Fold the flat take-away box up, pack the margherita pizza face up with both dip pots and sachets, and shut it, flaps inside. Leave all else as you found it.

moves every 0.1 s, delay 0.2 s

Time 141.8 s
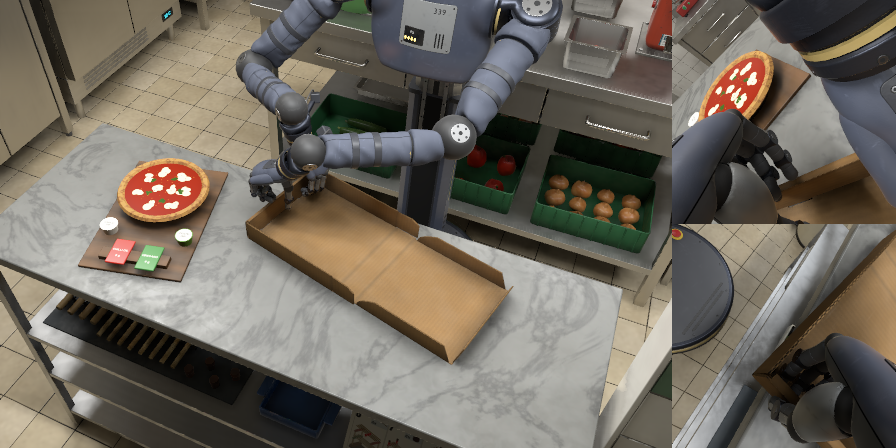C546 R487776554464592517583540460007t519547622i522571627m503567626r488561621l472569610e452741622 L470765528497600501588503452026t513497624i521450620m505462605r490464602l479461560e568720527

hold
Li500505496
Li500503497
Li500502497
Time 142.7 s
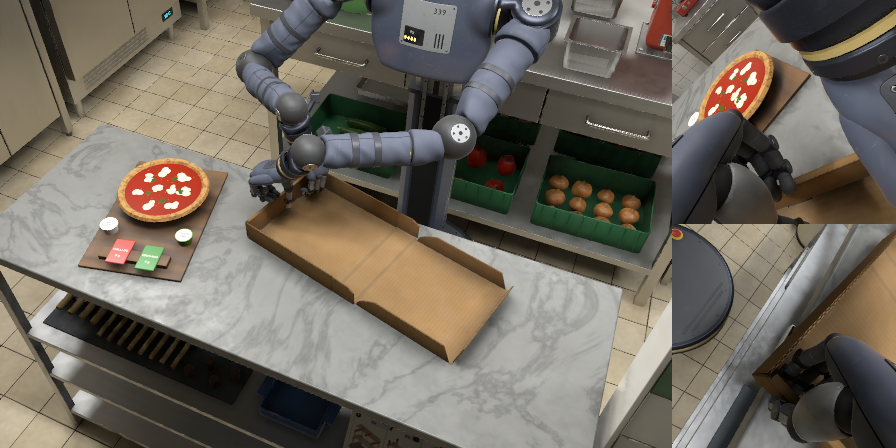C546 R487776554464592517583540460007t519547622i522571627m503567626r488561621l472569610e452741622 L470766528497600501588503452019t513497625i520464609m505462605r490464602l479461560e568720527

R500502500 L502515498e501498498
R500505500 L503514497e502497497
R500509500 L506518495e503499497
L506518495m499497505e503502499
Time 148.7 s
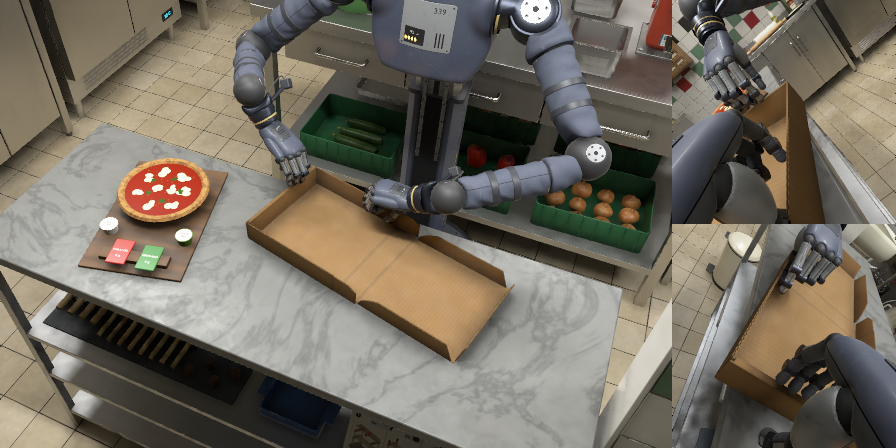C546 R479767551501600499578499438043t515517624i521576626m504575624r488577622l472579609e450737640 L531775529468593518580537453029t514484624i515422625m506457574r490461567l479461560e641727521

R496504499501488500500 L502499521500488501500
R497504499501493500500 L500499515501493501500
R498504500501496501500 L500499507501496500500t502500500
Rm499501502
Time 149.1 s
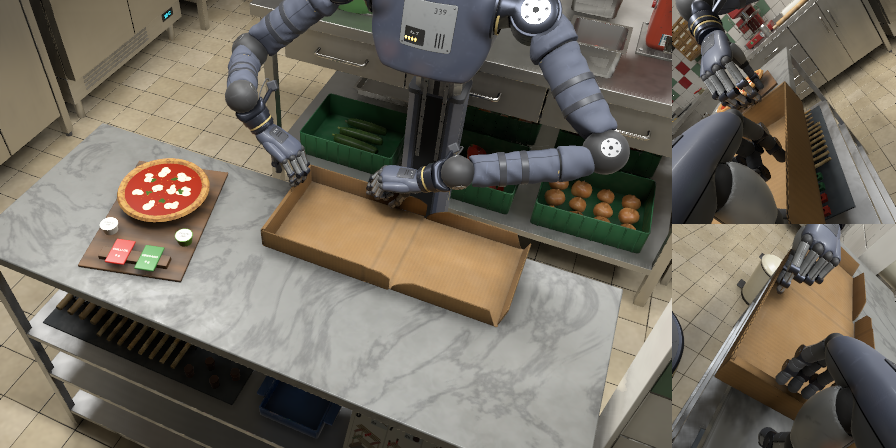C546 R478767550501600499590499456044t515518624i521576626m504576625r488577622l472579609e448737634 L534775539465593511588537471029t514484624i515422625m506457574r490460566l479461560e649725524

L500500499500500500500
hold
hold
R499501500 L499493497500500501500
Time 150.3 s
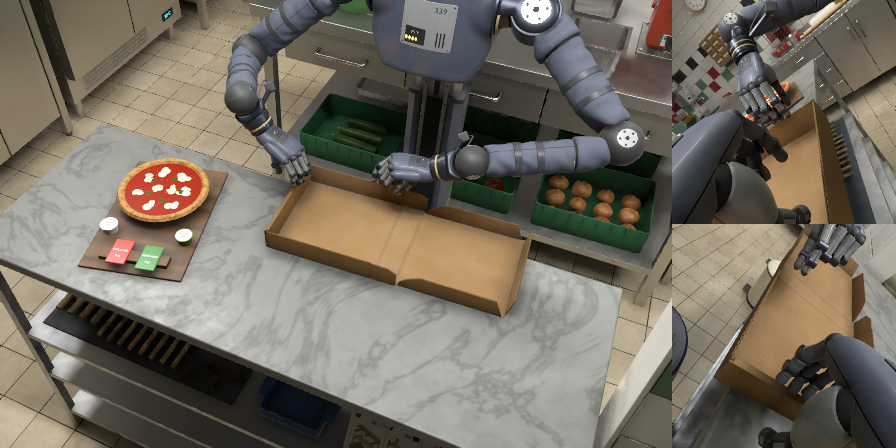C546 R479767550501600498591498459042t515518624i521576626m504574624r488577622l472579609e449737633 L536764537454588511586547478029t515484624i515422625m506457574r490460566l479461560e656720525

R496523502 L505495496501498503500
L501497496501499502500
R494520502m499509508 L498500497
Rm500510510
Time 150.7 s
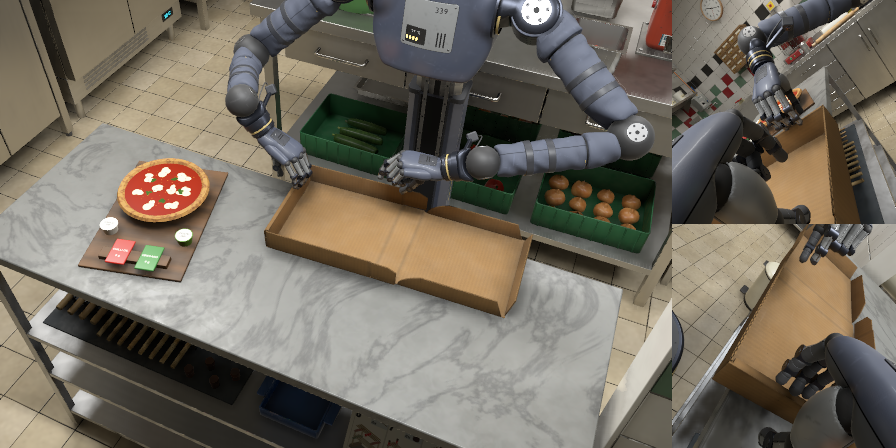C546 R479769550502600497591497459041t515518624i521576626m504570619r488577622l472579609e449737634 L540760536449585511583552481029t515484624i515422625m506457574r490460566l479461560e661719528

Rm500511510
Rm500512511
hold
Rm499513510 L496501498
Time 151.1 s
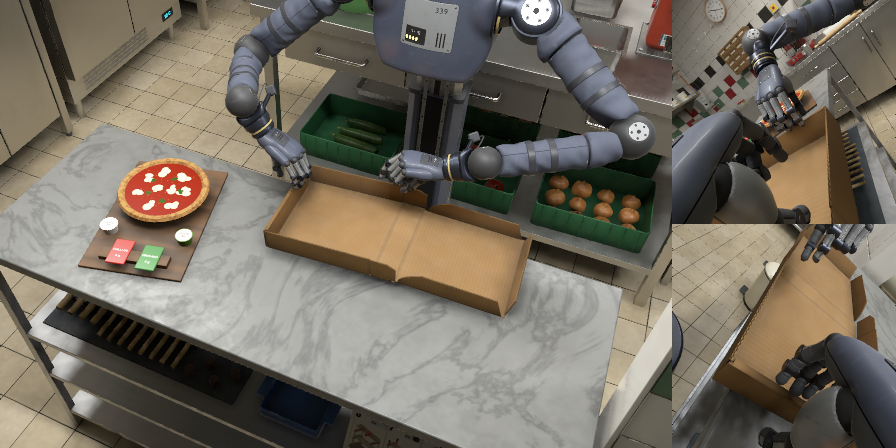C546 R479769549502600496591497460040t515518624i521576626m504569619r488577622l472579609e449738634 L540760536448585511583553481029t515484624i515422625m506457574r490460566l479461560e661719528

Rm499514510 L495501497
L495501496
Rm499515510
hold
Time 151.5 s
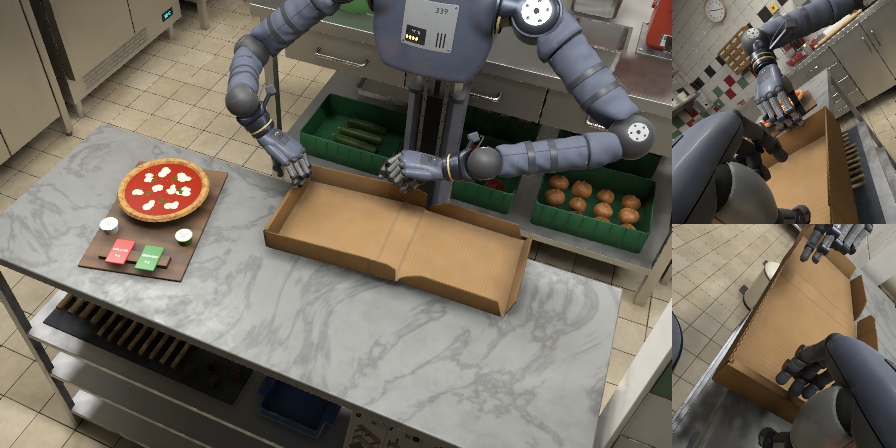C546 R479768549502600496591497459040t515518624i521576626m504569619r488577622l472579609e449737634 L540760535448585511583553481029t515484624i515422625m506457574r490460566l479461560e661719528

hold
Rm499516509
Le501511509
Le501521516
Rm498515509 L497501499e500523518
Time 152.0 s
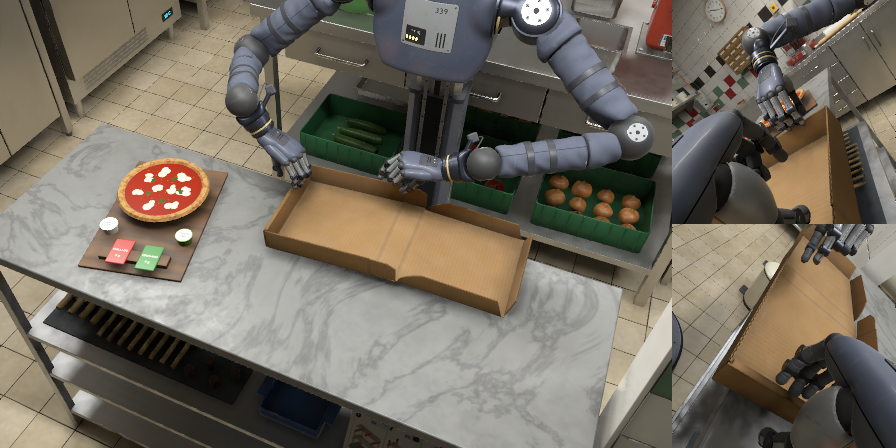C546 R479768550502600496591497459040t515518624i521576626m504570619r488577622l472579609e449737634 L539760535448585511583553481029t515484624i515422625m506457574r490460566l479461560e661719528

Le498523519
Le497524521
Le495525522
Le493526523
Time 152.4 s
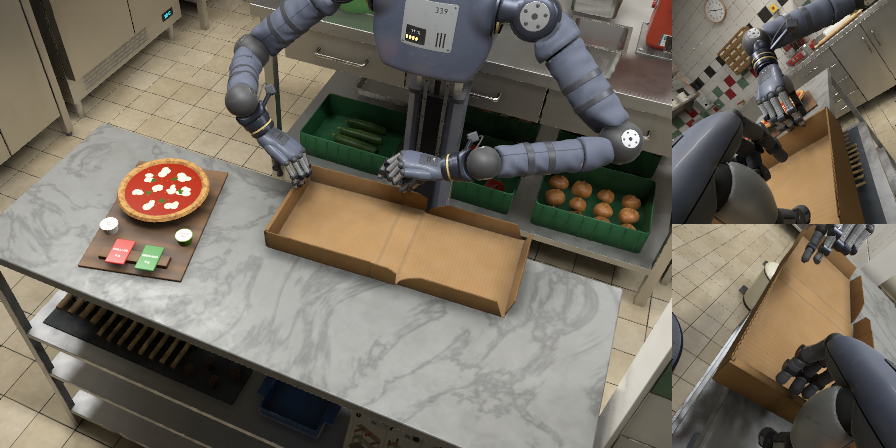C546 R479768550502600496591496459042t515518624i521577626m504572620r488577622l472579609e449737634 L539760535448585511583553481029t515484624i515422625m506457574r490460566l479461560e661729535

Rm499513509 Le490526524
Le488526526
Le485525527
Ri500499499 Le484522524
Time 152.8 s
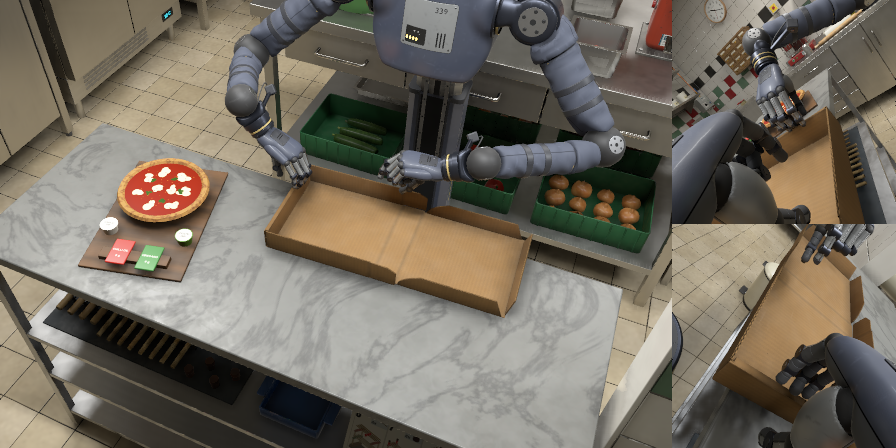C546 R479768550502600496591496460042t515518624i521577626m504572620r488577622l472579609e449738634 L539760535448585511583553481029t515484624i515422625m506457574r490460566l479461560e658740546

Rm499512509
hold
L497501497
hold
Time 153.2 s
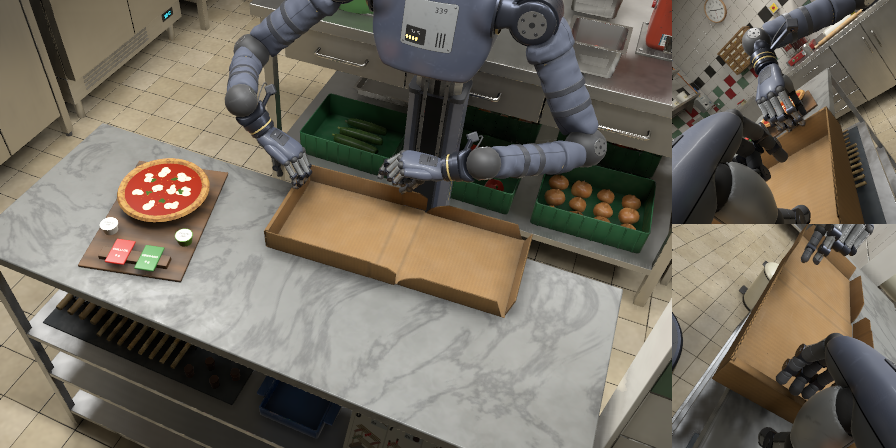C546 R479768550502600496591496459041t515518624i521576625m504572620r488577622l472579609e449737634 L539760535448585511583553481029t515484624i515422625m506457574r490460566l479461560e652749555

hold
R495519502i500500501m499512509 L511502504501500503500
R495517502 L524504509502500507500e528493527
R496515502 L530505512502500509500e530491534
R496514502 L528508511502500508500
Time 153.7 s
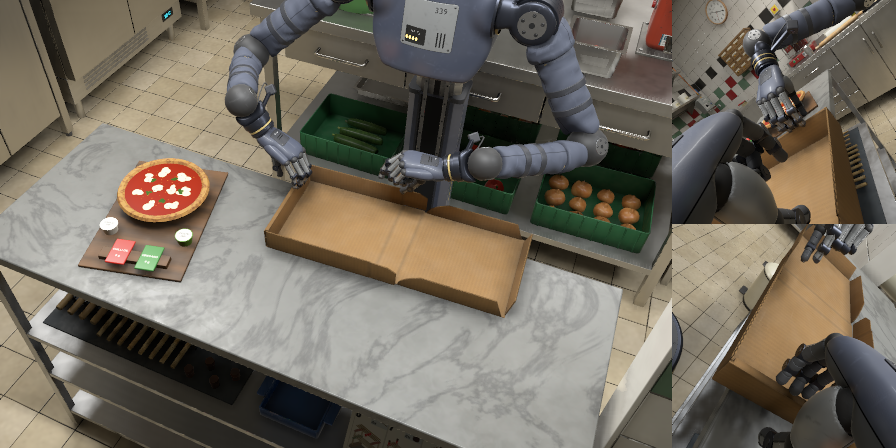C546 R479768550503600496591496460041t515518624i521576625m504572620r488577622l472579609e449737634 L542760536447584512582555481029t515484624i515422625m506457574r490460566l479461560e655748557

R496514502 L516522506502500505500
Rm499512508 L502533499
Rm499512507 L493524488
Rm500513507 L489509479
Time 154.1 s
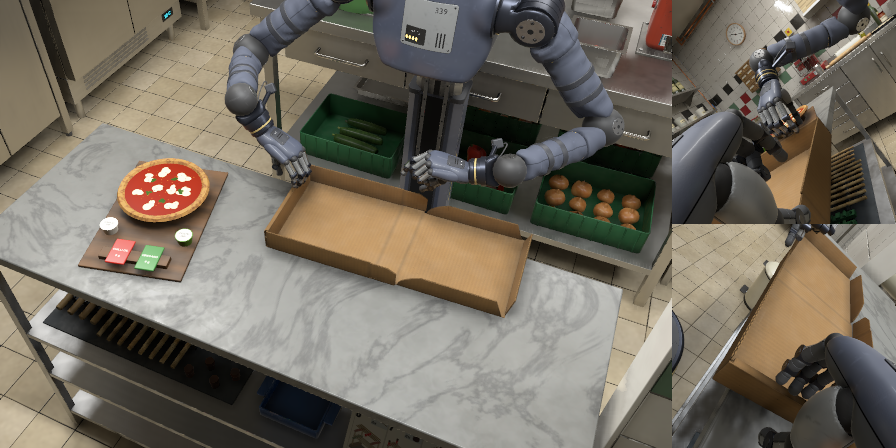C546 R479768550502600497591497459042t515518624i521576626m504572622r488577622l472579609e449737634 L553765541437577514575564483029t515484624i515422625m506457574r490460566l479461560e665745571

Rm500513507 L481502475502502499500
Rm500514507 L472500477503503498500
L467500486504504498500
L465500497506505498500
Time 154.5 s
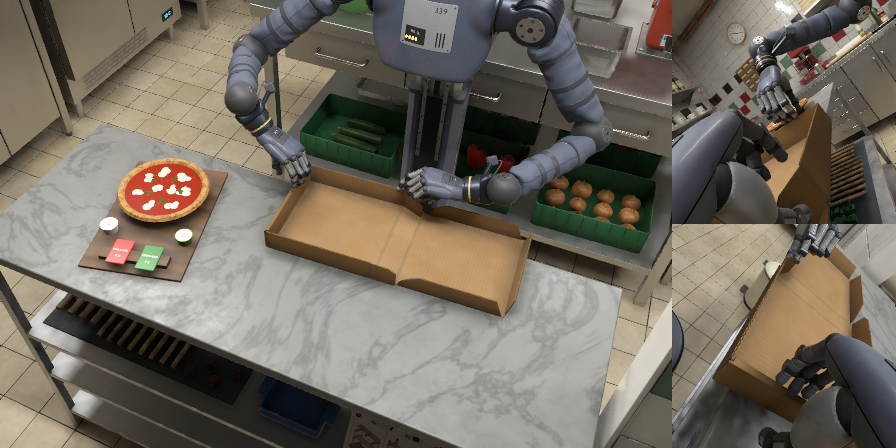C546 R479767550502600497591497459042t515518624i521576626m504573623r488577622l472579609e449737634 L549771534437576516574565483029t516484624i515422625m506457574r490460566l479461560e658749567

L469500508506505499500t498499500
Rm499515506 L476500517505504499500
L485500522504503499500
L491499521504503499500t500498499
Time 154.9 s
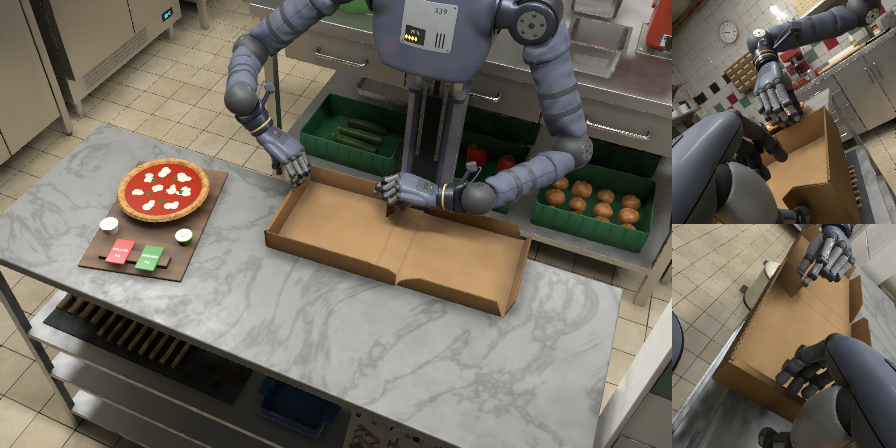C546 R479767550502600497591497459042t515518624i521576626m505573623r488577622l472579609e449737634 L535770533440576526574564483031t515485625i515422625m506457574r490460566l479461560e645753558

Rm498515506 L496500512
Rm498516506 L498501503t501498500
hold
Lt503498500
